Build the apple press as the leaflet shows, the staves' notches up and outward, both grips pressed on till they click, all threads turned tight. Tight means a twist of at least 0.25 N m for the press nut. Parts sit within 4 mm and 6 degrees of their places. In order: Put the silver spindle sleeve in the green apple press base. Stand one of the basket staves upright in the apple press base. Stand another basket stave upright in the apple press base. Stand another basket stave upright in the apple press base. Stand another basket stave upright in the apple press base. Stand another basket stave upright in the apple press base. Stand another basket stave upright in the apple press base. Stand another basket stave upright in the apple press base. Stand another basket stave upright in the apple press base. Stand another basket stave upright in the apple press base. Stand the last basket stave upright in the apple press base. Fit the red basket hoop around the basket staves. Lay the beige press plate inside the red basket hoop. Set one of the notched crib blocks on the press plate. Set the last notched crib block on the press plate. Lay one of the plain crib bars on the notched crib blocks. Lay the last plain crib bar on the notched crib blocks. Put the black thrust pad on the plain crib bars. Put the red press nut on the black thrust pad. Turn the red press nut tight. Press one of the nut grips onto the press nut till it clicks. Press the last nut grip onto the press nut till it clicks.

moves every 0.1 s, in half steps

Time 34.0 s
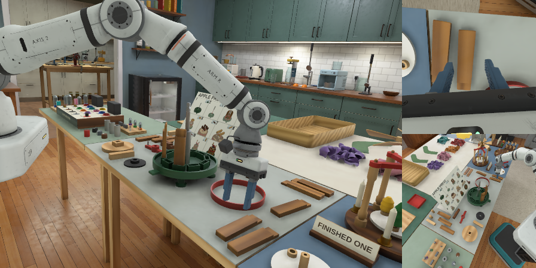C516 R534592405492599489426502567052e459484415

R528524501512532492500
R516518501508518496500
R504510502
R500500500500500498500
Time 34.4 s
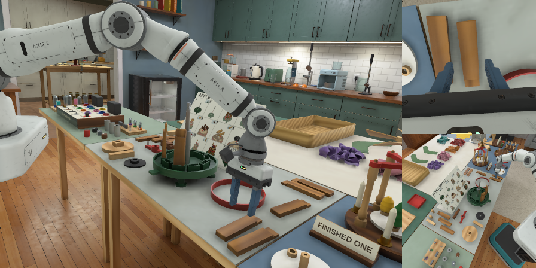C516 R537595405493600494434500575052e461489412

hold
hold
R500516500
R498534500
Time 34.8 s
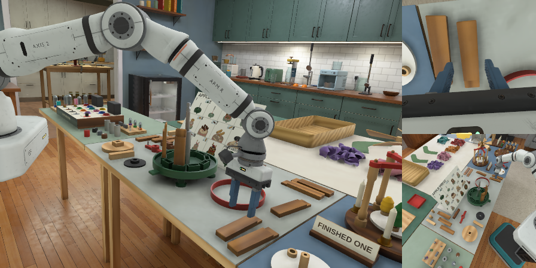C516 R537598405494600494434501575052e461490413

R496548498
R496550498
R498544498
R498536500500500500473
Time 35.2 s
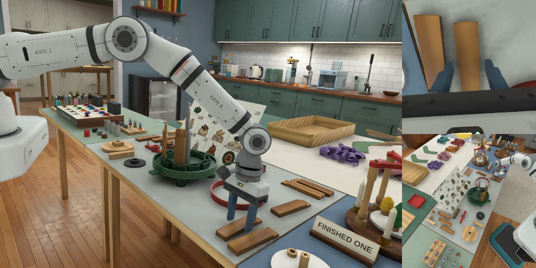C516 R536608405494600494434500575052e463496412

R500520500
hold
R500498500
hold
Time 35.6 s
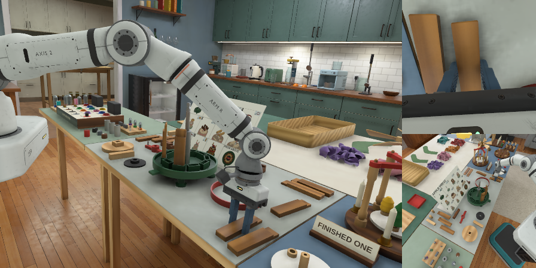C516 R536609405494600494434500575035e463498412

hold
R500496500
R500482500
R496464502502500500500
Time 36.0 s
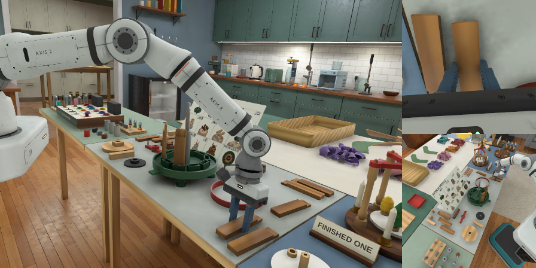C516 R536607405494600494434500575035e463497412

R485454513512500501500
R469454525524502503500
R450458546542502504500
R433460565558500506500
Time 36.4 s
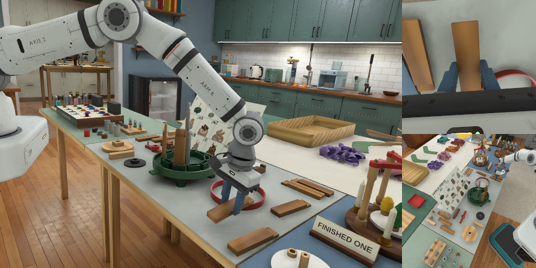C516 R528598412492598517434482573035e459486410

R427458577566500499500
R427456579566502493500
R427452577563502485500
R427452573559502480500
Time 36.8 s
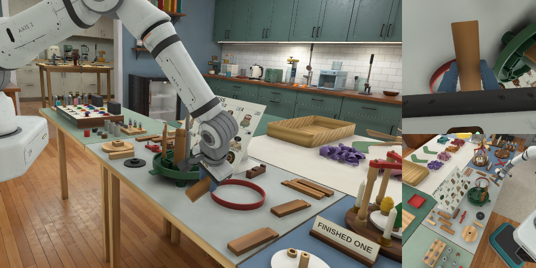C516 R513588429499581559432456559035e453473404

R423454569551502476500
R419456567545502472500
R417460568539502470500
R415462566533502469500
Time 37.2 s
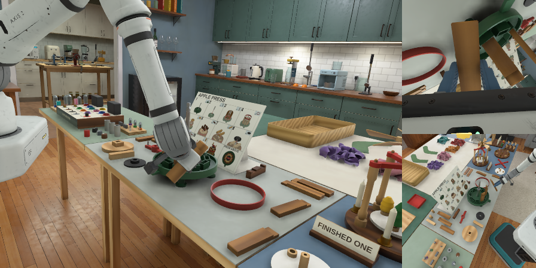C516 R496580443514558581423455546035e447463403

R415464570527504467500
R419464571523508465500
R429464575520514461500
R443464578518520459500
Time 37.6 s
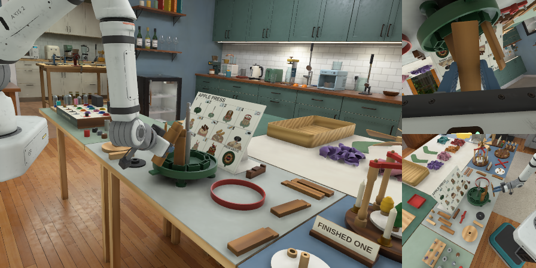C516 R479572459534537586417470546035e444458408

R471468577514530455500
R497476570508540456500
R514486553504540460500
R520496539502536464500
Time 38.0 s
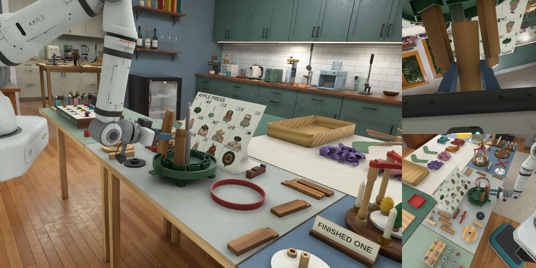C516 R479567473564517575425491566035e448463427

R517510527501528472500
R513524519499520480500
R506532510499512488500
R502532502
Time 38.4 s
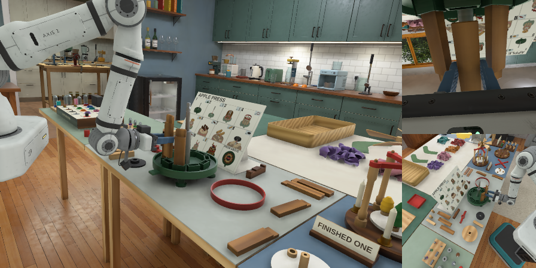C516 R481573477575508566434501575035e452475442

R500518498
R500506498
hold
hold
hold
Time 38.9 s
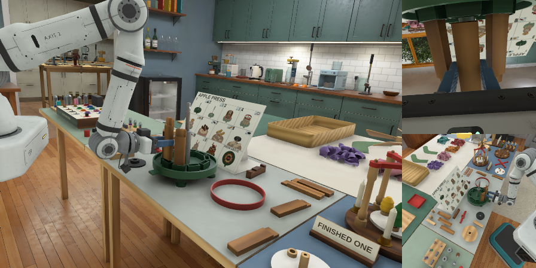C516 R481574476575508566434500575035e453478442

hold
R500500500
R500502500
R500506500
R498508500
R498510500
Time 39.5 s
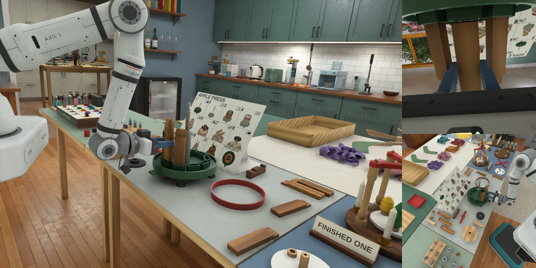C516 R481576476575508566434500575035e454479443

R500510500
R502508500
R500508500
R500510500
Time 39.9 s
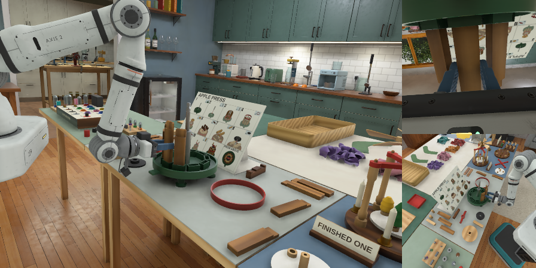C516 R481578476575508566434500575035e455481443

R500510500
R500510500
R500510500
R500510500
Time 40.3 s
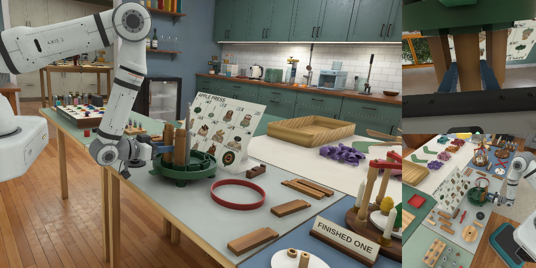C516 R481580476575508566434500575035e456484443

R500510500
R500510500
R500508500
hold
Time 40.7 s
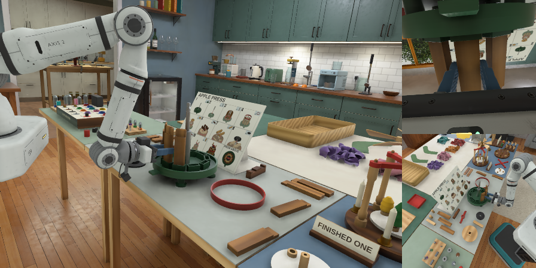C516 R481582476575508566434500575035e456486443

R500504500
hold
hold
R500500500500500500500
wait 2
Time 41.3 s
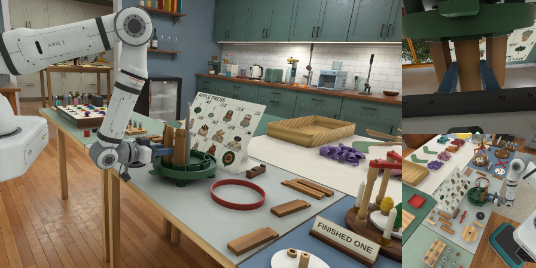C516 R481582476575508566434500575035e456486443

hold
R500500500500500500510
R500502500500500500508
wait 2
R494498496
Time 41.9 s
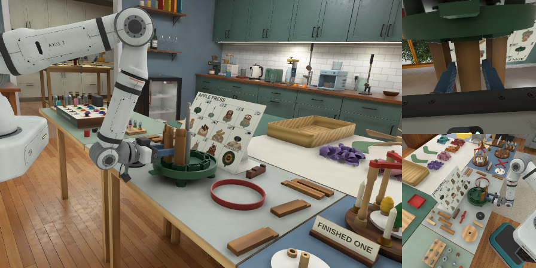C516 R481582476575508566434500575043e456487443

R481498485
R469494469500498500500
R464488453496496500500
R472478441492490498509
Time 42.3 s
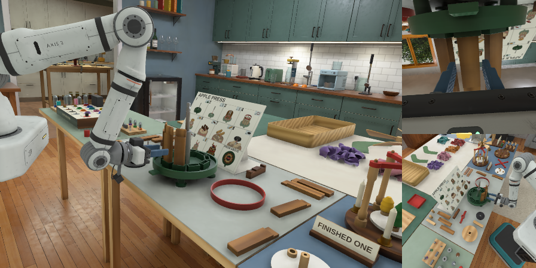C516 R475581470574509567433501574043e458487437

R485462429484478491500
R497446418475466483500
R496438412469458477500
R494438414465452473500
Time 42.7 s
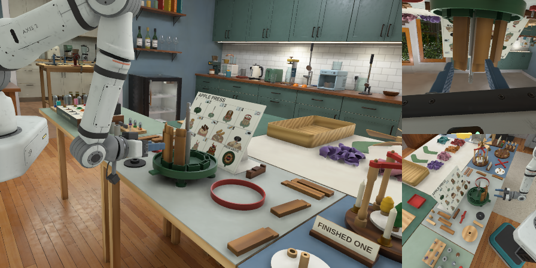C516 R473571454560514579420520557052e452471405

R494442414461450470500
R496448410459450470500
R496452408457450470500
R498454406453450472500
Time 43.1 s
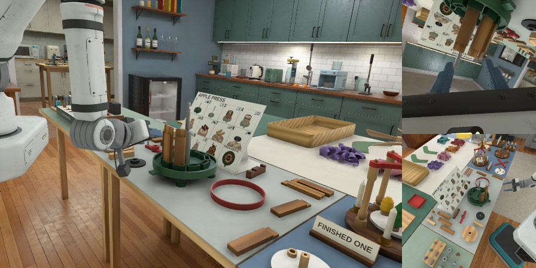C516 R472561437536527589414547521052e433451389

R498454406449450472500
R496454404449450474500
R496456404449450478500
R496458410451452480500
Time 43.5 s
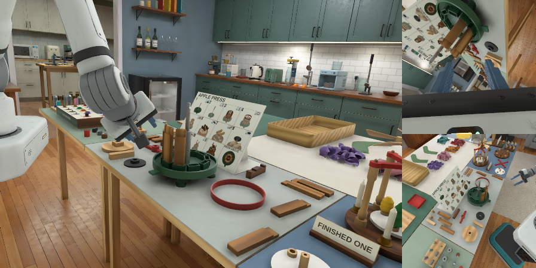C516 R470550414510558581429561465052e418439390

R499460422457460484500
R499466438468470489500
R500476456476480493500
R501484472484486497500
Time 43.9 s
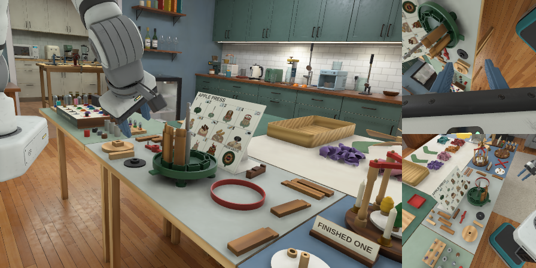C516 R470543400499576565446554435052e411434393

R501492488
hold
R500500500
hold
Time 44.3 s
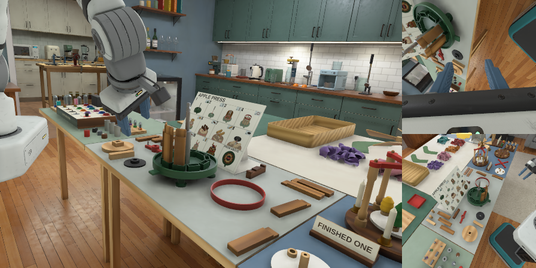C516 R470542398497578562448552432052e411433394

B501500498
B503500488
B507500471
R500500498 B511499451
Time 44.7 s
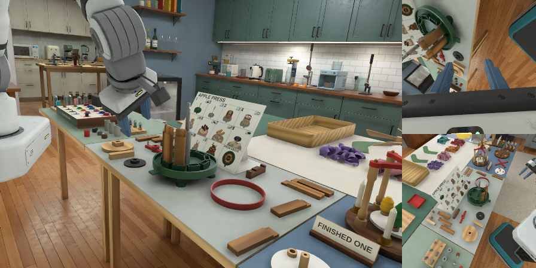C516 R471542395499578562446552433052e412433393

B514499432
R500500498 B517498418
B518497409
R502500498500502500500 B519497407
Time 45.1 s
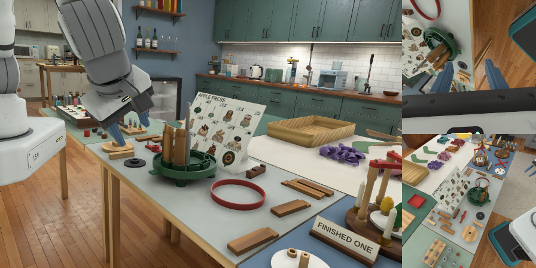C516 R473542376510578561436552444052e414433385

B517496408
R498500500 B516494418
B512492436
B507492457
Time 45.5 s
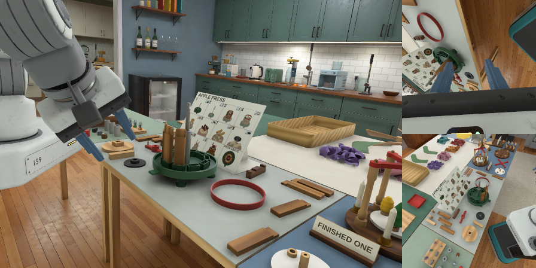C516 R470542357521578558426552458052e413433376

R498498504 B503490480
R500498504 B502489499
R502500502500498500500 B505489513
B509489528
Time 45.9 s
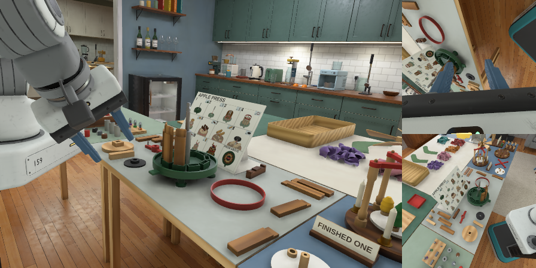C516 R471542356522578558426552458052e414433375

B512490547
R502500502 B516490569
B519491587
B522493603
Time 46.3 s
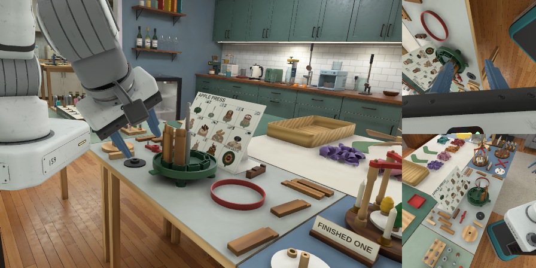C516 R483542365517578560430552452052e423433378

R502502502 B524494618
R500500502 B526496628
B527498635
B528499640
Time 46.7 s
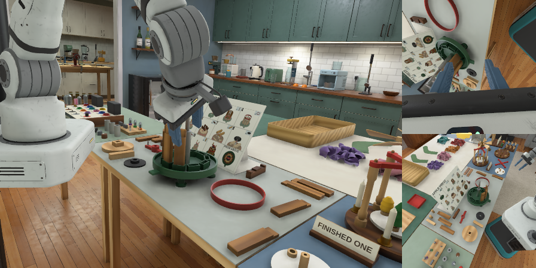C516 R502542389503578562442552437052e440433389

R498500498 B530504637
R502500506 B530505633
B526503626
B526509610
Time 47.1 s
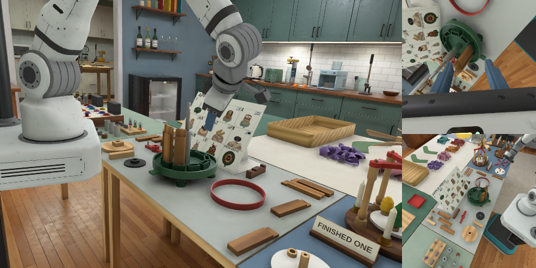C516 R516542425486578561462553424052e457433407

B526513586
R502502510 B519508568
R497498482 B516511552
B513515527
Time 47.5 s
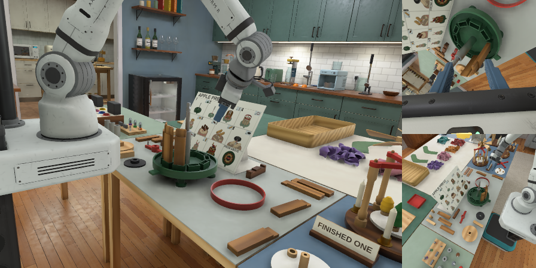C516 R520542453474578556478552418052e467433426

B508515517
R500498492 B503515509
R500498490
hold
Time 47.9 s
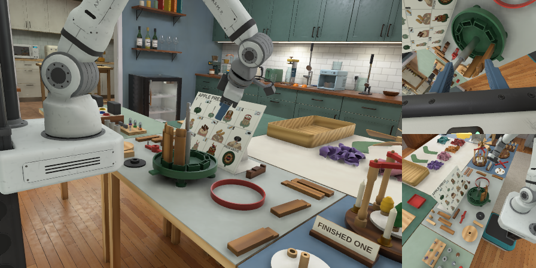C516 R521542456473578556479552417052e468433428

hold
hold
hold
hold
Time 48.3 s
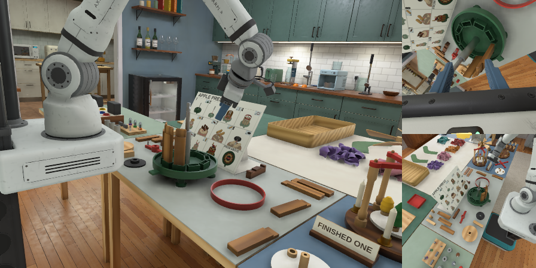C516 R521542456473578556479552417052e468433428

hold
R500500500 B500500500
R500508500e500508500
R500522500e500522500
R500536500e500536500
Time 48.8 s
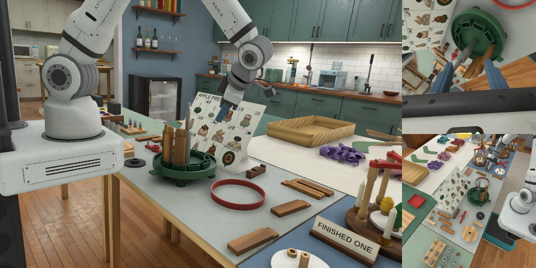C516 R521544456473578556479552417052e469435428

R500548500e504544500
R500550500e506546500
R500548500e504544500
R500544500e500542500
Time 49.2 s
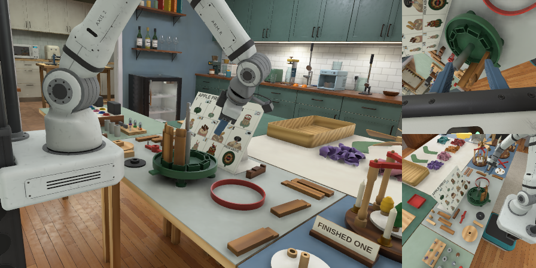C516 R521555456473578556479552417052e470445428

R500540500e498542500
R500540500e498542500
R500542500e500542500
R500542500e500542500
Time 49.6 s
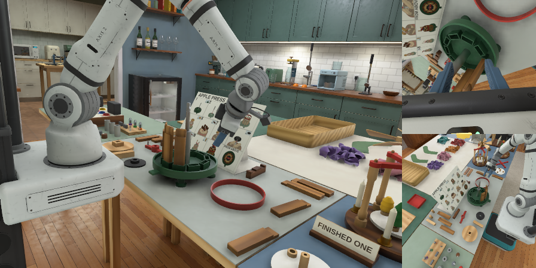C516 R521564456473578556479552417052e470454428

R500540500e498542500
R500538500e496542500
R500532500e492540500
R500520500e494526500
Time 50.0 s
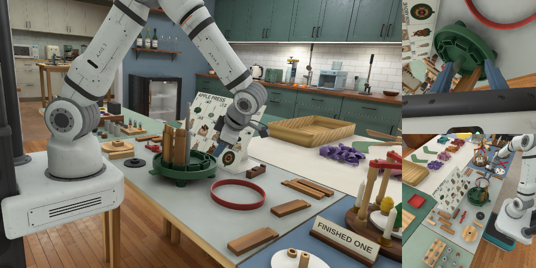C516 R521572456473578556479552417052e469463428

hold
hold
hold
hold
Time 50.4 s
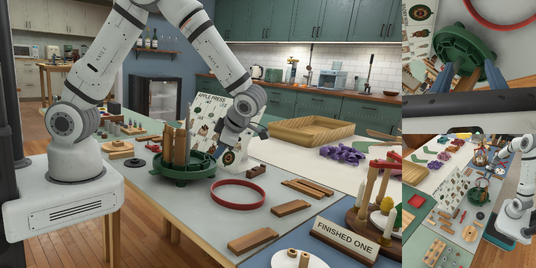C516 R521573456473578556479552417052e469464428

hold
R516506493496494498500
R535514487492484496500
R563524479486474497500
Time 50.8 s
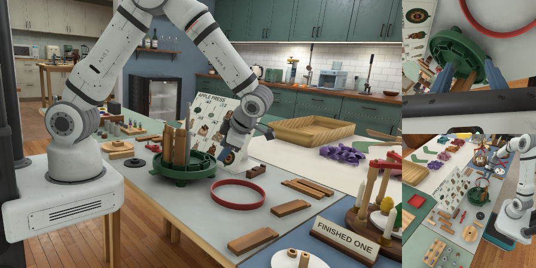C516 R526575454470581550487549414052e472466429

R583532473480468495500
R599538468476462493500
R607540466474460491500
R611542465472458491500
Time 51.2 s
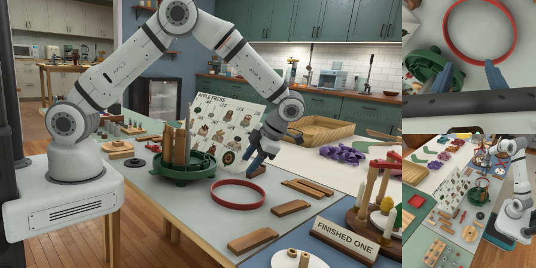C516 R548583447463590525514532406052e488479432

R611540465472458491500
R611538463472460491500
R607536464474462489500
R591532468476466489500
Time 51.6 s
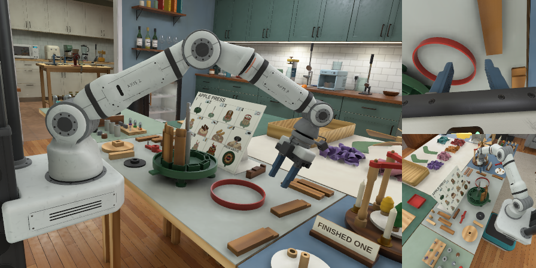C516 R571591439466594497542512410052e503498436

R575528475478472489500
R553522482484480493500
R536518489488486495500
R518510493
